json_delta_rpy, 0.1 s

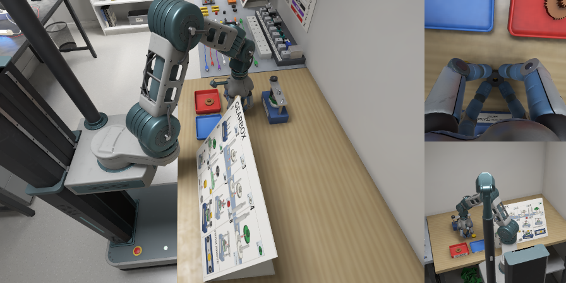R 502 202 889, 0 0 -100, 67 74 0, 24, tips 0 -21 157, 21 0 157, 0 22 157, -22 0 157. Base. Camera 372 -467 1553, 1 61 -80, 99 -9 -5

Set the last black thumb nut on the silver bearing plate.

{"arm": {"position": {"x": 6.4, "y": -2.5, "z": 10.3}, "rotation": {"roll": 0.0, "pitch": 0.0, "yaw": 10.4}, "grip": 0.06}}
